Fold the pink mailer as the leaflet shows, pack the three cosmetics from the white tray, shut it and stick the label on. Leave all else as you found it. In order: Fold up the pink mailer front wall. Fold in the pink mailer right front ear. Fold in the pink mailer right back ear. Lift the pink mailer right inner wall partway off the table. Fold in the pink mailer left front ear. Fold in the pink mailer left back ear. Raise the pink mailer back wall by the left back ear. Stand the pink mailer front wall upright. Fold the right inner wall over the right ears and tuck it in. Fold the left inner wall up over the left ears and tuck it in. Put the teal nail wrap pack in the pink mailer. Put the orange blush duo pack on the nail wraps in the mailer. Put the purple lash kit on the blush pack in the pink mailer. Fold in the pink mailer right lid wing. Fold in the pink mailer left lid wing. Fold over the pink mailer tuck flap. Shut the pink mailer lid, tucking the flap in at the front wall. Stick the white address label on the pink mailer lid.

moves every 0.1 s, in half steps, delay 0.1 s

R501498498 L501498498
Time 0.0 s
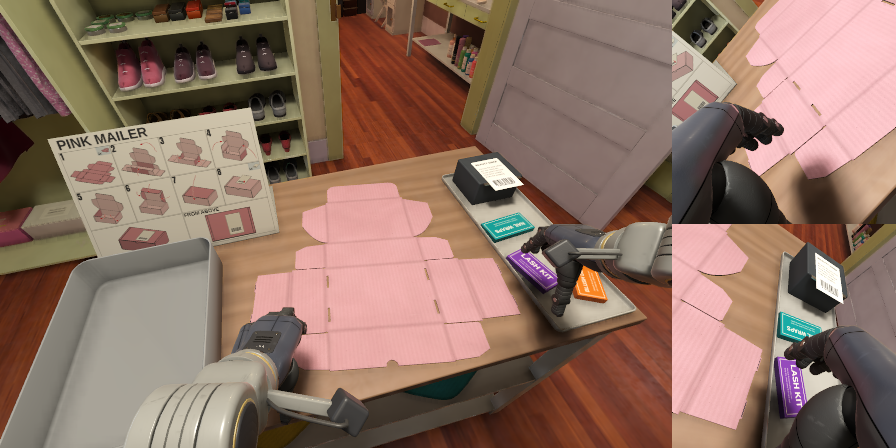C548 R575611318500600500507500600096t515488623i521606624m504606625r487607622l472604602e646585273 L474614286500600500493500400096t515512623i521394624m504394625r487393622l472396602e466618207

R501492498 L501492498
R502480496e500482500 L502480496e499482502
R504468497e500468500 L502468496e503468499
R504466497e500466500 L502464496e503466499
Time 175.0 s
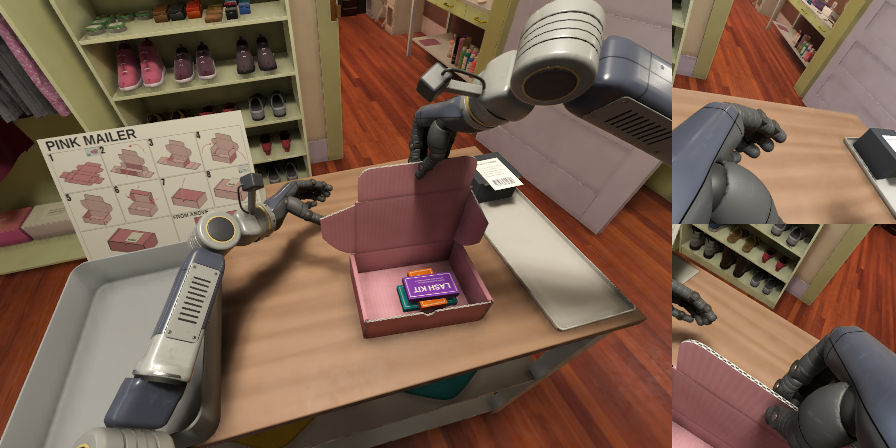C548 R526578351482598496476500597000t516538623i521550625m503549625r487547621l473549610e615558318 L487608363590542513514499401085t515503624i521403625m504403626r487403622l473406607e431604255

hold
hold
hold
L502498498
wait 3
L495498484500502500500t500494500i500506500m500504499r500505500l499506502
L490496467
L495496458502502500500t500494500i500506500m500505500r500505500l499506501e490504467
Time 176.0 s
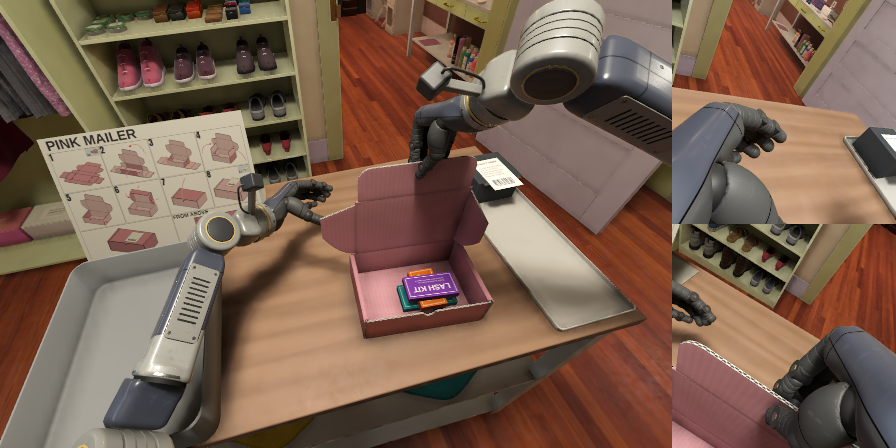C548 R526578351482598496476500597000t516538623i521550625m503549625r487547622l473549610e615558318 L487608361590542512514499401079t515500624i521406625m504405625r487405622l473411609e430605252

L501498454t500495500i500506500m500506500r500505500l499501499
L509500452t500495500i500506500r500505500l499499499
L519500449t500495500i500506500m500505500r500505500l499498498
L531494450t500496500i500506500m500505500r500505500
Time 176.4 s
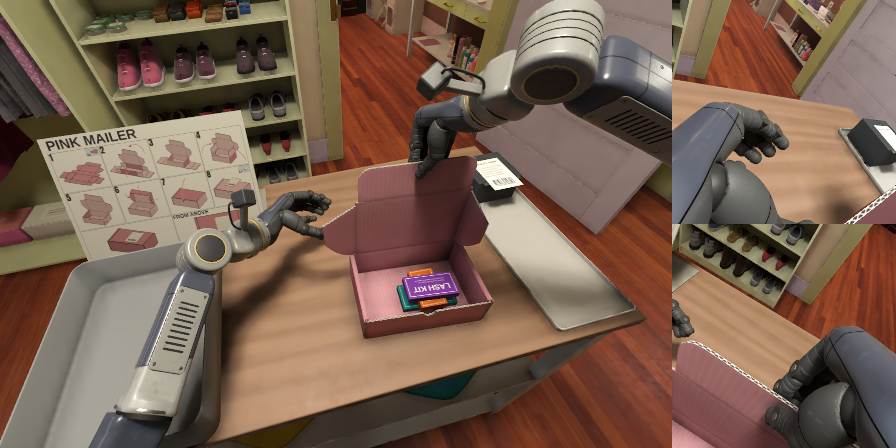C548 R526578350482598496476500597000t516538623i521550625m503548625r487547622l473549610e615558318 L487608351590542512513500401062t515490624i521414625m504412625r488412621l473417611e428607243

L541490456t500497500i500506500m500505500r500505500
Rt503540476r503492496 L550488467t501497500i500505500m500505500r500505500l500503499e493488492
L555486477t502498500i500505500m500505500r500505500l500506500
L555486489t502498500i500505500m500505500r500505500l500506500
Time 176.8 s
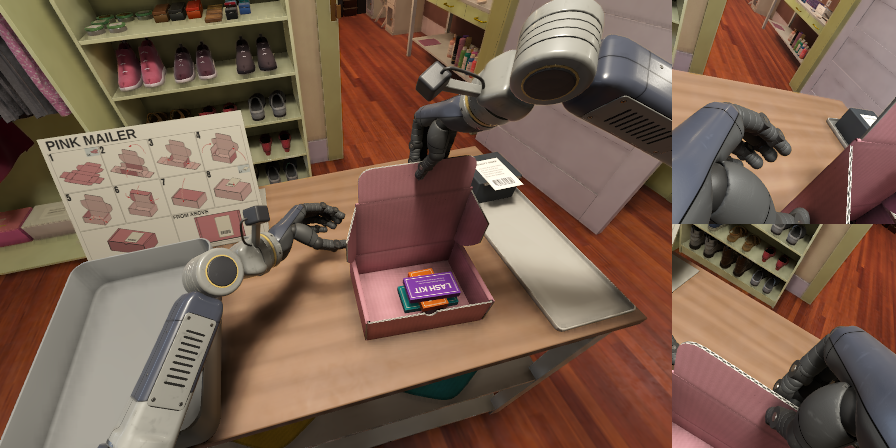C548 R526578350482598496476500597000t516538623i521550625m503549625r487547622l473549610e615558318 L494606344590542512513500401048t513482624i521420625m504417625r488417621l473416609e427606239

L550488499i500505500m500505500r500505500l500506500
L542492509t502498500i500504500m500505500r500505500l500506500
L533492512i500504500m500505500r500505500l500506500
L527494516t502502500i500504500m500504500r500505500l500506500
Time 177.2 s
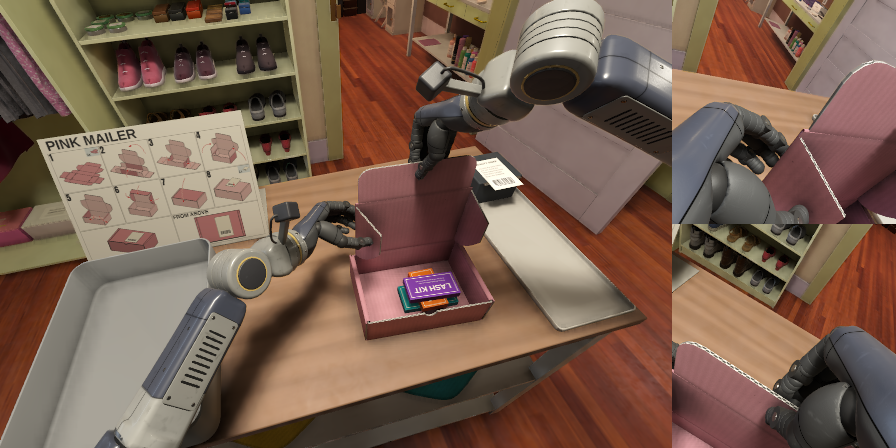C548 R526578351482598496476500597000t516538623i521550625m503549625r488547622l473549610e615558318 L504604343590542511513500401041t513480624i521426625m504423625r488423622l473424609e427604243

L523494517i500504500m500504500r500505500l500505500e500484532
L517494515i500504500m500504500r500505500l500505500
L511496511i500504500m500504500r500505500l500505500
L508498506i500504500m500504500r500505500l500505500
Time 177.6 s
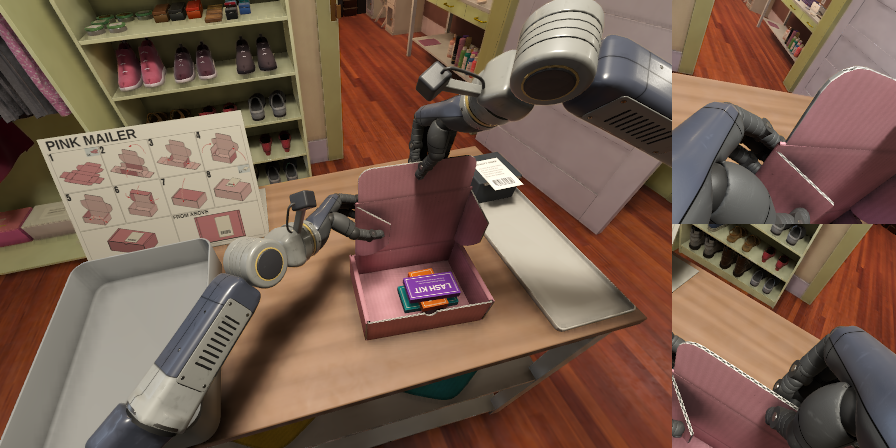C548 R526578351482598496476500597000t516538623i521550625m503549625r488547622l473549610e614558318 L509603346590542511512500401038t513483624i521431625m504428625r488429622l473431609e426601249

L504498504i500504500m500504500r500505500l500504500
L502498500i500504500m500504500r500505500l500504500
L502498498i500504500m500504500r500505500l500504500
L502498496i500504500m500504500r500505500l500504500
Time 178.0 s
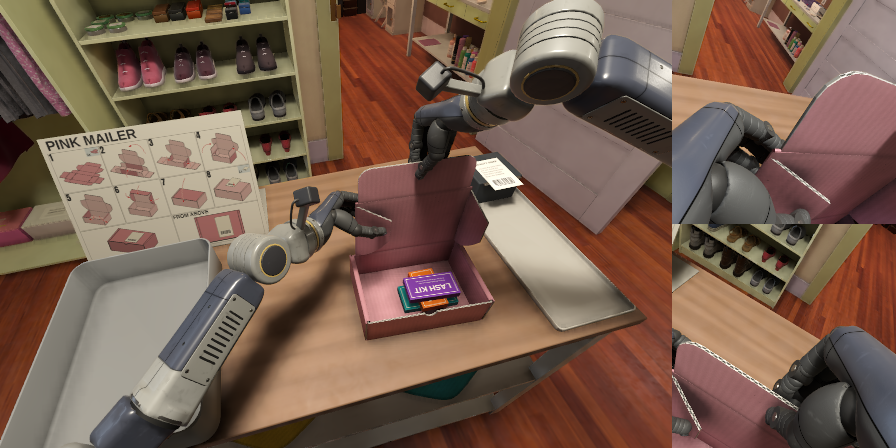C548 R526578351482598496476500597000t516538623i521550625m503549625r488547622l473549610e614558318 L510603347590542511513500401034t513484624i521436625m504433625r488435622l473436609e427601250

L502498496i500504500m500504500r500505500l500504500
L500498496i500504500m500504500r500505500l500504500
L500498496t501500501i500504500m500504500r500505500l500504500
Li500504500m500504500r500505500l500504500
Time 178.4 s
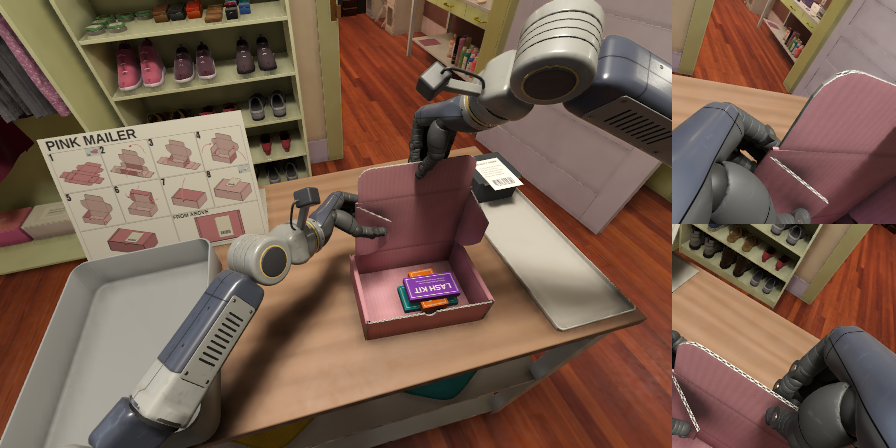C548 R526578351482598496476500597000t516538623i521550625m503549625r488547622l473549610e614558318 L509603347590542512513500401028t514484624i521441625m504439625r488442622l473442609e426601250

L502500498i500504500m500505500r500505500l500504500
Li500505500m500505500r500504500
Li500505500m500505500r500501500
Li500505500m500505500
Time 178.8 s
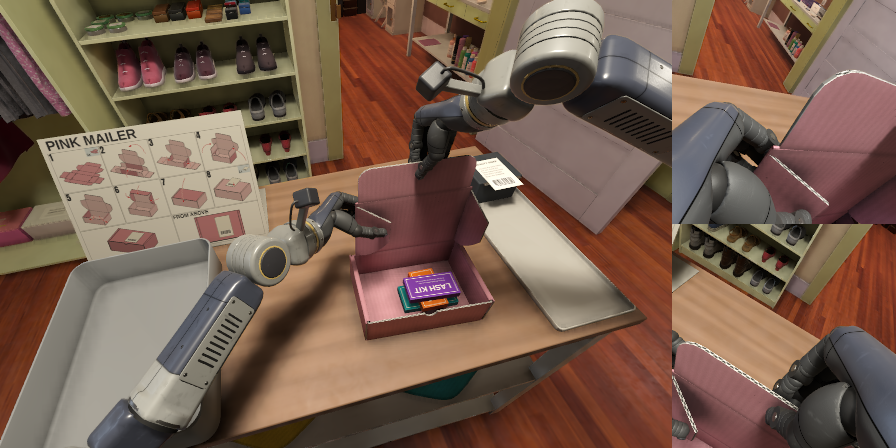C548 R526578351482598496476500597000t516538623i521550625m503549625r488547622l473549610e614558318 L509603347590542512513500401025t514485625i521445625m504444625r487447622l473446609e426601250

Lt501492500i500501500m500499500r500502499l500503500
Lt503473495i499510496m500503498r500503498
Rt503539477i497472483r501492495 Lt505456486i499519490m501508495r501505498
Lt506452477i498526484m501512493r501508496l501503499
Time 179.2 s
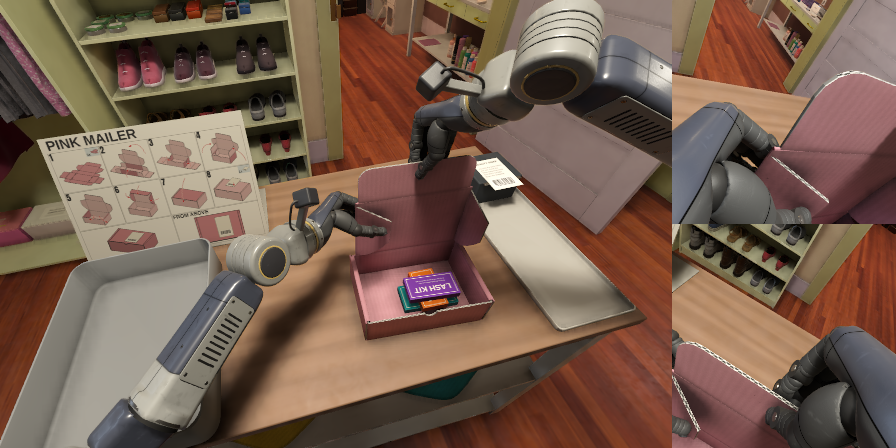C548 R526578351482598496476500597000t516538623i521550625m503549625r488547622l473549610e614558318 L509603347590542512513500401017t515479625i521447626m504446625r487447622l473448609e426601250

Lt504464481i499525485l501504499
Lt505462480i499529485m501513495r501507497
L500498498498500500500
Lr502507497l502504499
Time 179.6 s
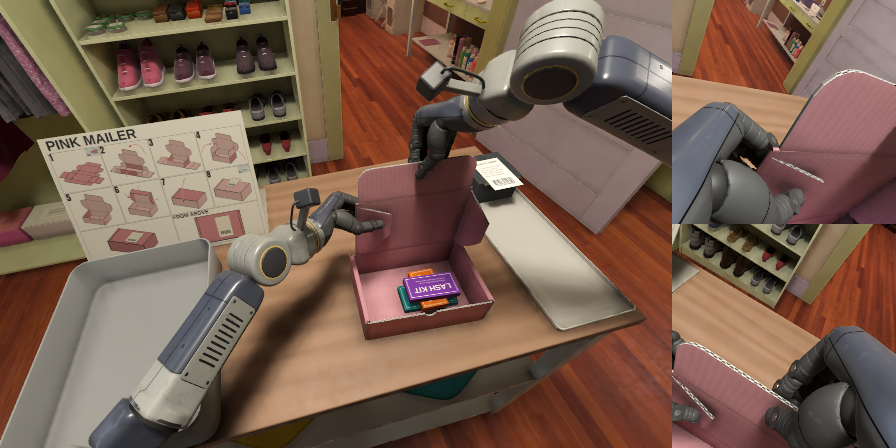C548 R526578351482598496476500597000t516538623i521549625m503548625r488547621l473549610e614558318 L510603347590542512513501401002t515467622i521450625m504449624r487449621l472450609e427601250

L502500496t505461479i497528484
R502506498
hold
R502506500t501528487i498481491m502492496r501495497 L502500498t504460479m503511493l502503498
R502506506t500507498i499495498m500498499r500499499 L502502502494500500500
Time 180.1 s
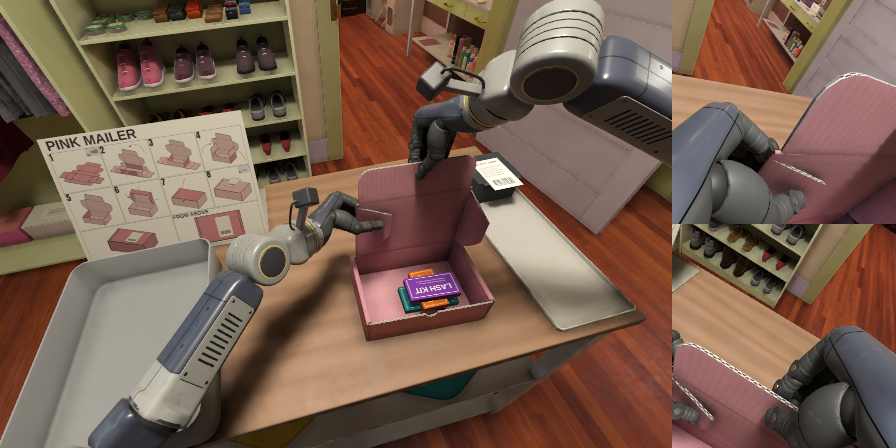C548 R526578350482598496476500597000t516537623i521549625m503548625r488547621l473549610e615558318 L509603347590542511513500401002t515468623i521451625m502451625r488450621l473451609e427601250

R499504514t500499500i500501500m499501500r500501500l500501500 L502504506490500499500
R499504522t500498500i500502500m499502500r500502500l500503500 L501508510484500499500
R498500528t500497500i500504500m500504500r500504500l500504500 L501510514480500499500
R498494530t500496500i500507500m500507500r500507500l500507500 L501514516480500499500
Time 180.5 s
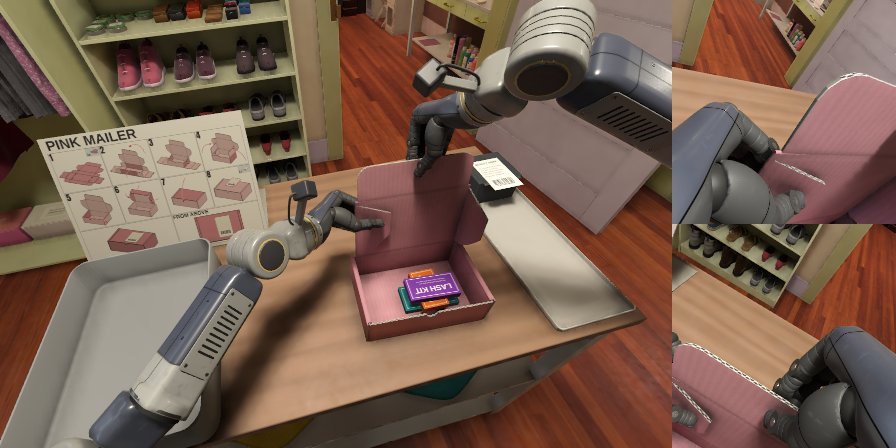C548 R525578353483598495476500597000t516535624i521551625m503550625r487548621l473550610e614558319 L509603348591541509512494401002t515469623i521451625m502451624r488451620l473452608e427599252

R499484524t499487500i500517500m500517500r500520501l499515500 L501514512482500501500t503460479m503512493
R499470514t499483500i500520500m500521500r500522501l499520500 L502514506488500501500
R497458510502500500500t499489500i500516500r500516500l500514500e484472499
R487450513504500498500m501509500r500509499l500512499e474464498 Lt502460479i497527484r500504498
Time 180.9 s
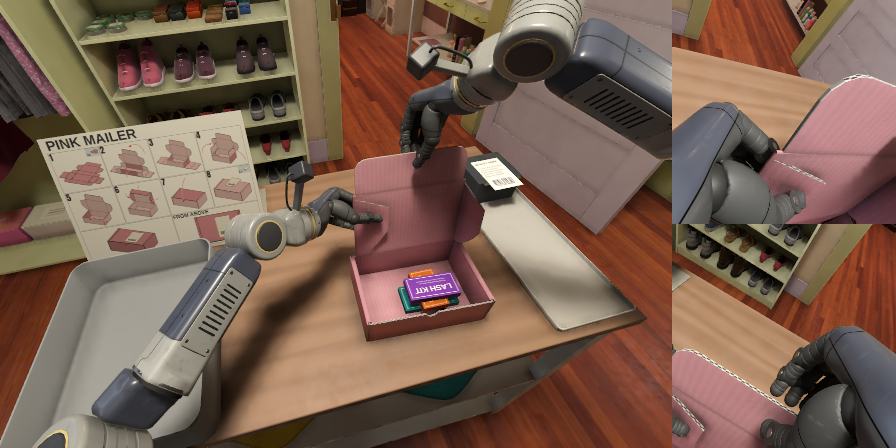C548 R525574359483598496476500597033t515521624i521569625m503569625r487569622l472569610e610555319 L509603351592540504512483402002t516469623i521451625m505451624r488451620l474452608e427597256

R475452522508500498500e462468500
R456478537512500499500e450482503
R449508545514498497500
R465534540
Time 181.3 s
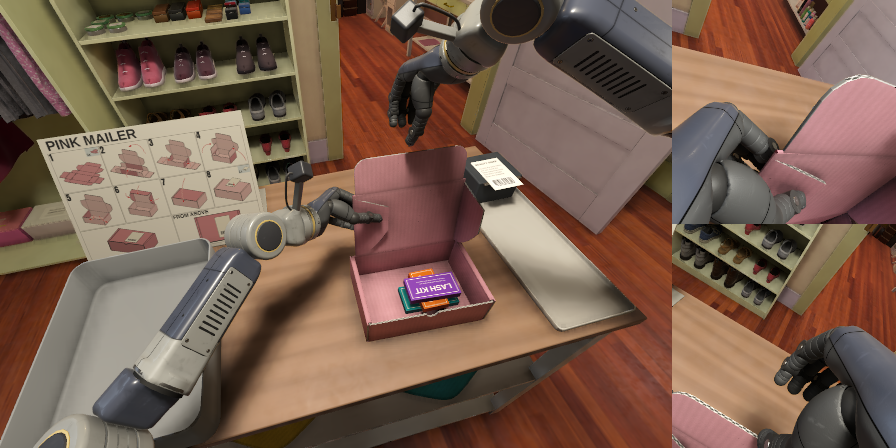C548 R517567366484599502475494597040t515519624i521574625m504574625r487575621l472577609e600551319 L509603351592540504512483402002t516469623i521452625m505451624r488451620l474452608e427597256

R488550527504500500500
R502548508
R504536492 L504512496496500504500
R505514482 L504512496492500504500t501460479m500511493
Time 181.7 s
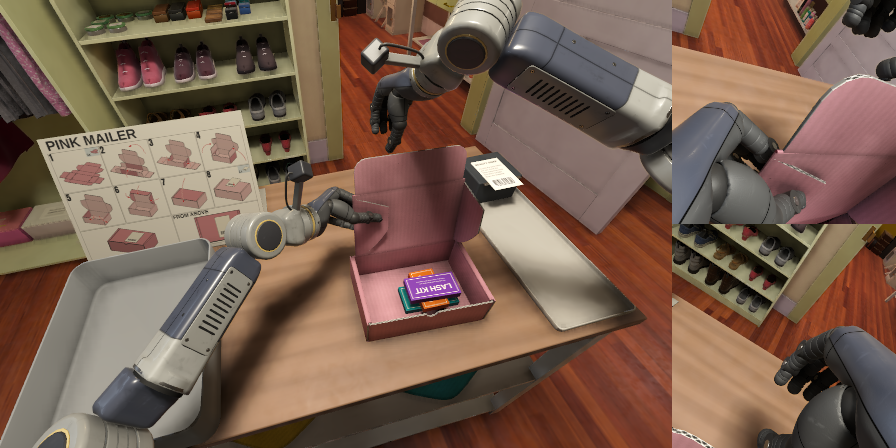C548 R514577370485599505475492596040t515519624i521574625m504574625r487575621l472577609e600556321 L509603351592540504512483402002t516469623i521451625m505451624r488451620l474452608e427596256

R506496474 L504512498488500501500
R508486468e512488497 L504512498484500501500e499482514
R508488462e512486497 L504512498480500501500e499478516
R509496458498500500500 L504514498478500499500e501480518
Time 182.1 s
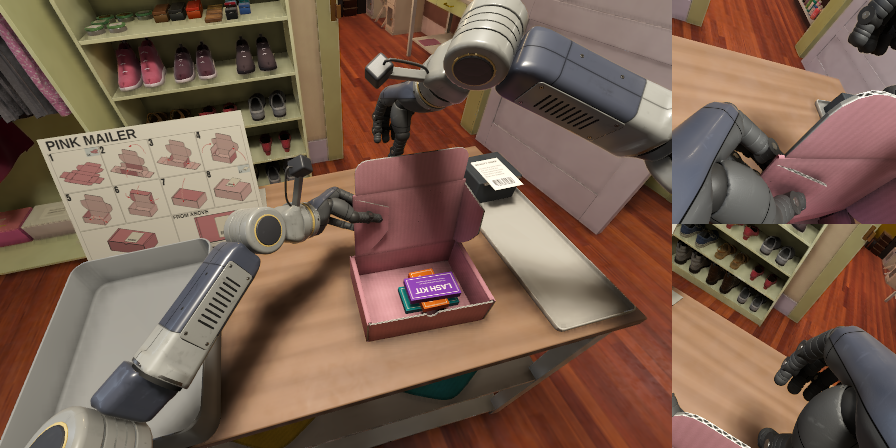C548 R515576366485599505475491596039t515520624i521574625m504574625r487575621l472577609e602555320 L509604351592540501512476404002t515470623i521453624m506452624r488451621l474451608e427594258

R507504456496500500500t501498501 L502514500478500499500i497523486m499510495r501505498
R507514458492500498500 L502514500482498501500
R506524462490500497500t501496501 L502512500490498501500t504455477i498519488m500508495
R504536466488500497500t501495500 L502512498498498502500i498516490m502509494l500504498
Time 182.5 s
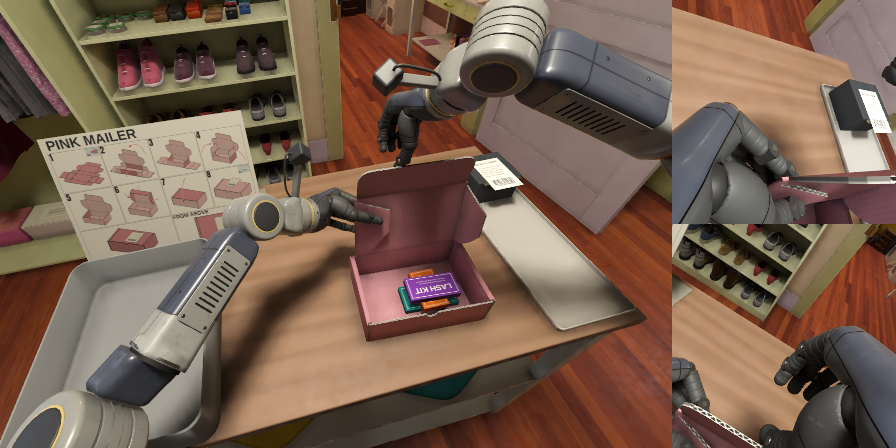C548 R517576357485599502475494597037t514522624i521574625m504574625r487575621l472577609e604555320 L509604351592538496511464407003t512474624i520458622m503453624r488450621l474450609e427591261

R504544468486500499500t501495500 L502512496504498502500
R504544472482500497500 L502510494510498503500
R505544478478498497500t500490501e500516502 L502508492514498503500t506453477i498515491m498506497
R503544484476498497500t499489502 L502508492516498503500m498505497
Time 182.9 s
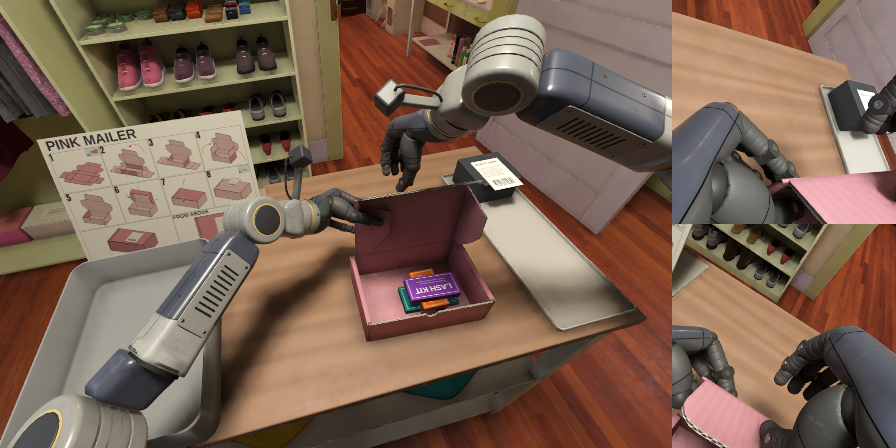C548 R517584349487599490475507597035t516524623i521574625m504574625r487575621l472577609e605559320 L509603350592539498511470405003t512474624i520458622m507454622r488451621l474450609e426593258

R503540490478500497500t499490501 L502508494514496503500m499506497l500504499
R500530494480500497500t499491501 L502506496512496503500m501508495
R502520498486500497500t499492501 L502506498508498502500
R502512498t499496501
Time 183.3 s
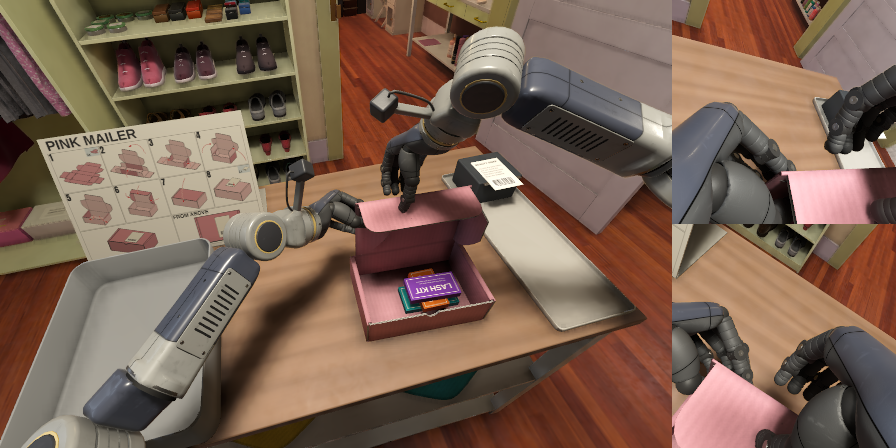C548 R518590347489596474475522594044t515515624i521574625m504574625r487575621l472577609e603562321 L509603348591540503512481403003t513473624i521456623m505453623r488451621l473451609e426596255

R502508498498500500500t499499500
Rt499502500 L502508498500498502500
Rt499503500
Rt499504500 Lt506455477i498518490l501504498
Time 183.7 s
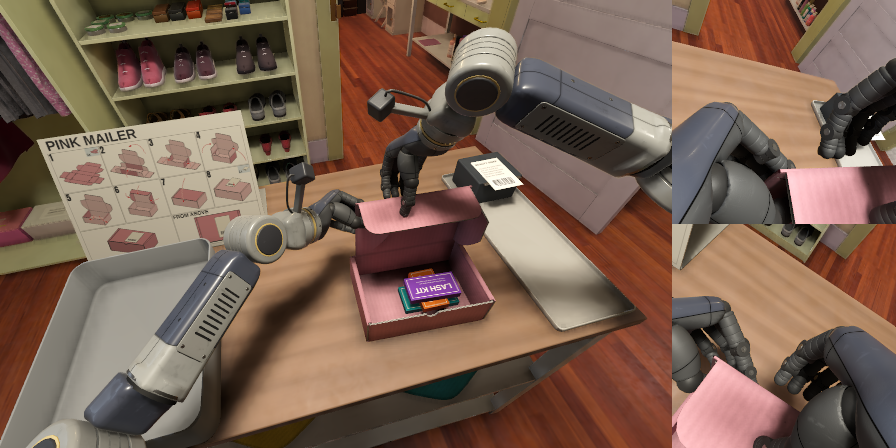C548 R518591347490596472476525594046t515513625i521574625m504574625r487575621l472577609e603562321 L509603348591541504512482402003t513473624i521456623m503453623r488451621l473451609e426596255

Rt499505500 Lt503469490i498512494m502506497r501503499l501503499
Rt499506499 L498510494502498502500t500492498i500503498m501501499r500501500l500501500
Rt499506499 L497512490504498502500t500501500i500499500m499499500r500499500l500499500
Rt499507499 L495514488506498502500t499503500i500498500m498498500r500498500l499498500
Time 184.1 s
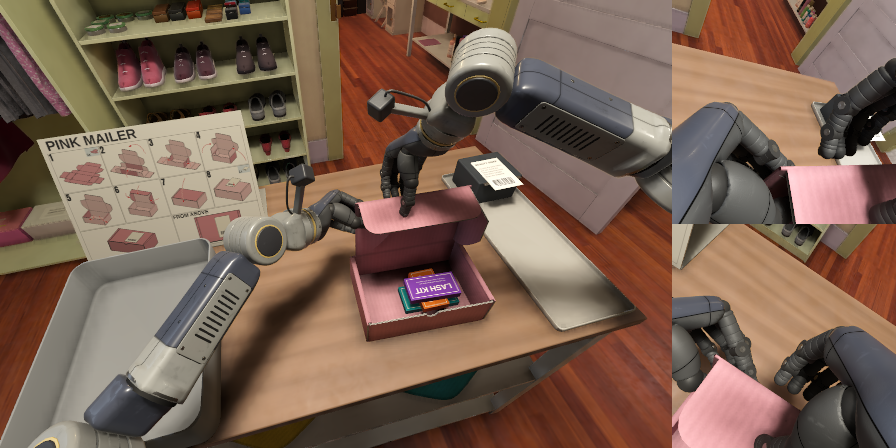C548 R518591347490595472475525594045t515514625i521574625m504574625r487575621l472577609e603562321 L509603348591541504512484402004t514473624i521455624m504452624r488450621l473451609e426596254

Rt499508499 L491514487506498502500t498503500i500497500m499497500r500496500l499497500
Rt499509499 L493508486508498502500t499504500i500494500m500493500r500493500l498495500
Rt499510499 L493506486508498502500t500509500i501481501m500478502r500478501l498477499
Rt499511499 L493506486508498502500t501516499i499470499m499471500r499474500l499469498
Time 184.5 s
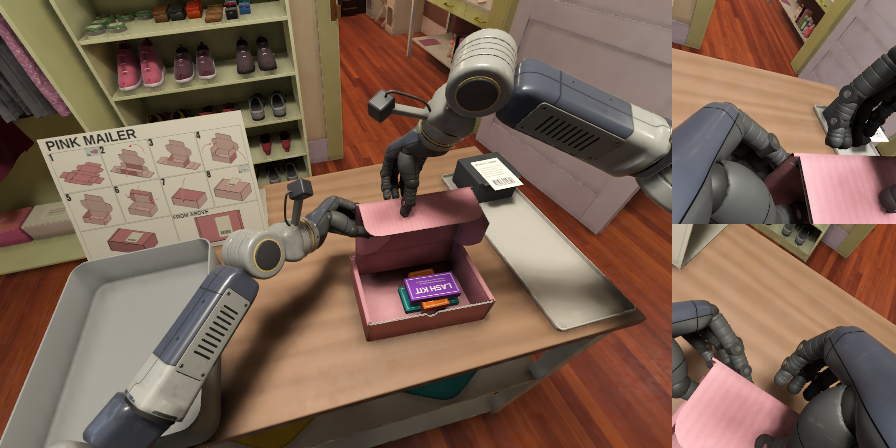C548 R518591347490595472476525594045t515515625i521574625m504574625r487575621l472577609e603562321 L508605346591541508513489402015t513478624i522449625m502447624r488446621l474447609e426599250

L493504488508498500500t502517499i500471498m502479500r500484500l500474499e499506480
Rt500508499 L495504490508498500500t502514499i499484500m502489500r500491499l501489500e499506482
L495504490508498502500t501503500i500497501m502498500e503512484
Rt501505500 L495506490508498502500t500496501e503516482
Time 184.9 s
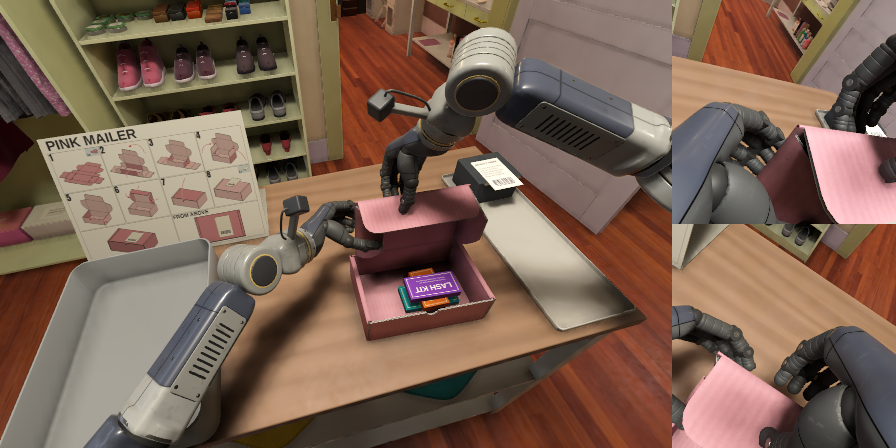C548 R518591347490596472476525594037t514522624i521574625m504574625r487575621l472577609e603562321 L506606344590542512515496401063t515497623i521418624m504420625r487422622l473417609e426602244

Rt501503500 L491506487508500502500t500494501
Rt501502500 L477506485504500500500
Rt501502500 L461506482
Rt501501500 L451506481502496504500t500498500
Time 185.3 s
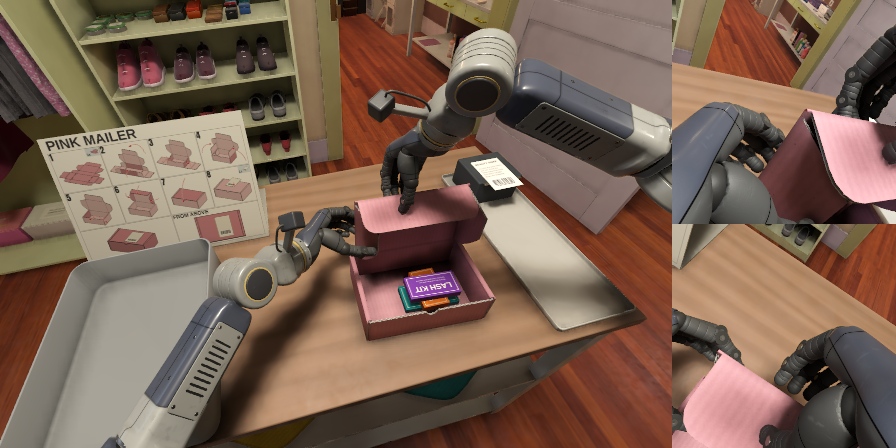C548 R518591347490596472476525594037t514522624i521574625m504574625r487575621l472577609e603562321 L503608341590542514516500401056t515492624i521420625m504420625r487420621l473418609e426605240

Rt501501500 L459508475505492510500t500496500
Rt501501500 L487512453509486519500t500495500e492488441
L514516431511482523500
Rt502502499 L525520421512480525500
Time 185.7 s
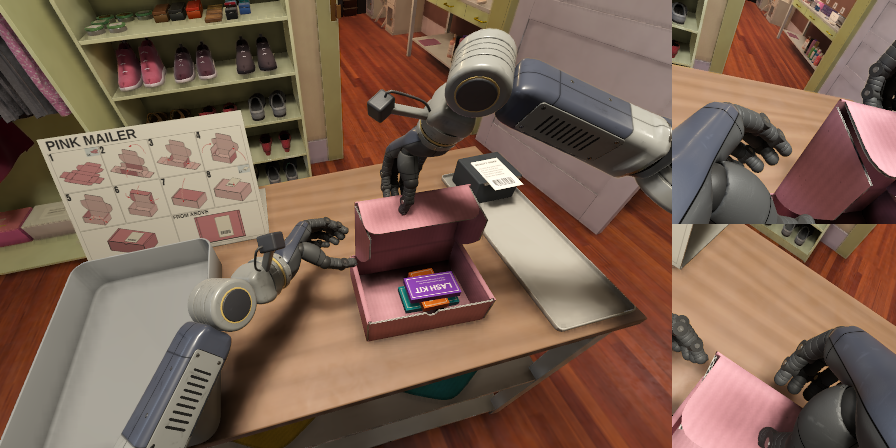C548 R518591347490596472476525594039t514520625i521574625m504574625r487575621l472577609e603562321 L495610335585548521522505403053t515488624i521420625m504420625r487420621l473418609e426606229

L524524433513482523500
L514532463509490515500
Rt501502500 L505538488
L500526500500500502500
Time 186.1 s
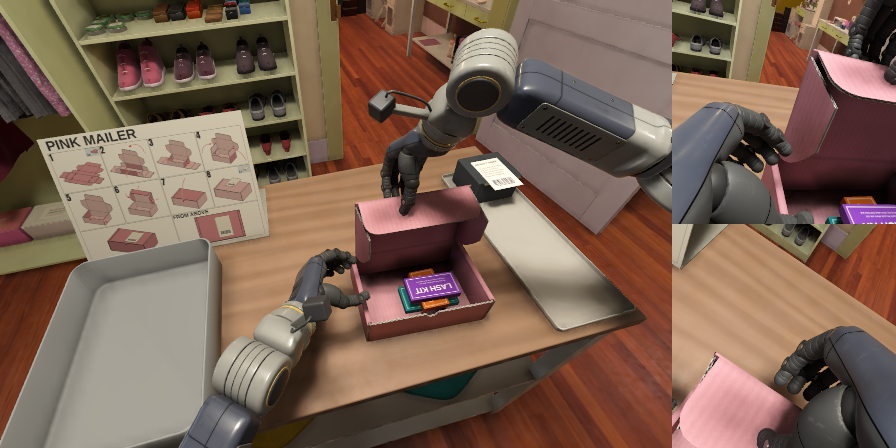C548 R518591346490596472475524594040t515519624i521574625m504574625r487575621l472577609e603562321 L499616323574557536532517407051t515486624i521420625m504420625r487420621l473418609e433613213

R500502502t501503500 L500508500
hold
hold
Rt501505500 L500510498
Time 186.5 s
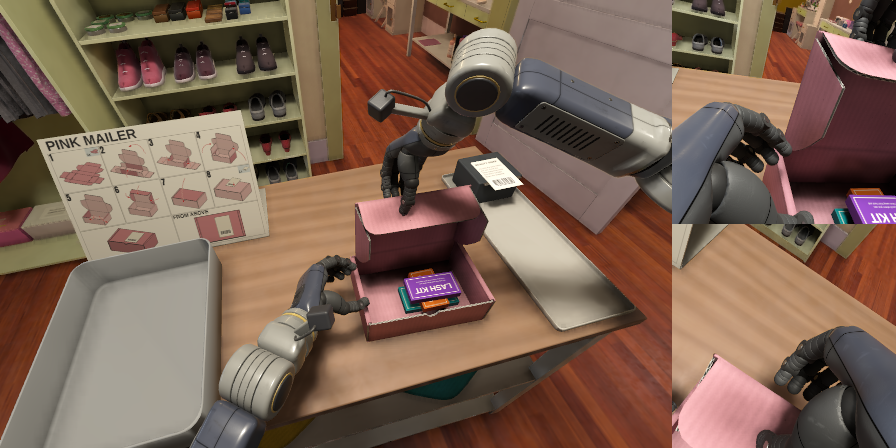C548 R518591347490596472475525594041t515518624i521574625m504574625r487575621l472577609e603562321 L498619323573558536532517407051t515486624i521420625m504420625r487420621l473418609e434614212

L500520500
L500522500
Rt501505500 L500520500
L500514498
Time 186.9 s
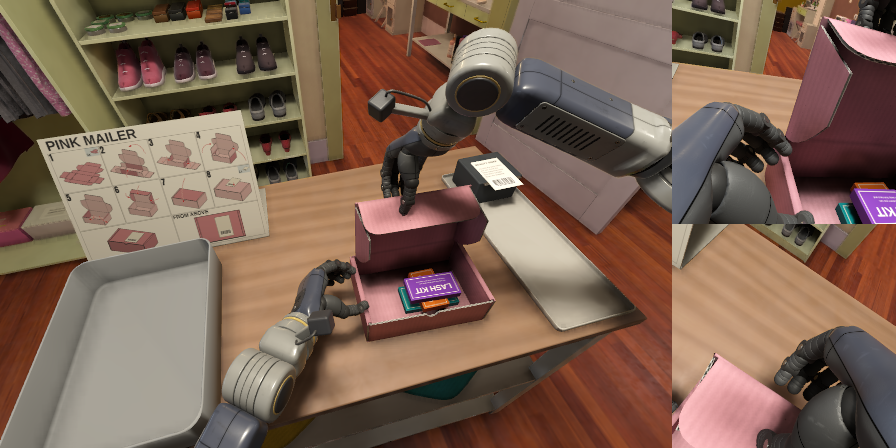C548 R518591347490596472475525594040t515519625i521574625m504574625r487575621l472577609e603562321 L498623323574557536532517407050t518486624i521420625m504420625r487420621l473418609e434614211

R502504498502500500500 L502514498t496500500
R507510486502500498500 L502510500
R514518471502502494500 Lt492501500
R519524457504502492500 L500506500500498502500t490501500
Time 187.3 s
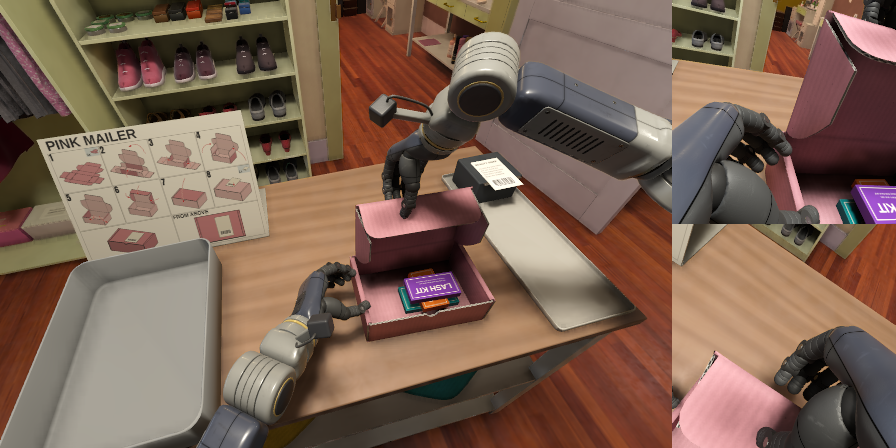C548 R519592344491596473476524594039t516520625i521574625m504574625r487575621l472577609e603562321 L498624323574557536532517407049t521485624i521420625m504420625r487420621l473418609e435614210

R519528451510502495500t499503499 Lt489501500
R517528453518500497500t497502499e522504497 Lt488501499
R515526459524500499500t496501499e526496496 Lt487502499
R510524461530500504500t495500500e518500497 Lt486502499e494496504
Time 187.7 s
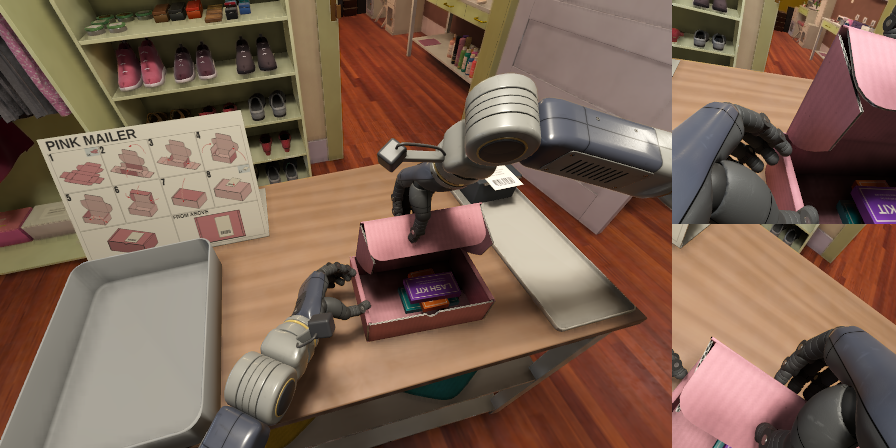C548 R522598334493599485477513596037t518522624i521574625m504574625r487575621l472577609e608563320 L499624323574557536533517407049t520485624i521420625m504420625r487420621l473418609e435615210

R510526463534500504500t495499500e512502497 Lt486502499
R508526466534500504500t495499500 Lt485502499
R508528466534500504500 Lt485502499
R506530468534500506500t495500500 Lt484503499
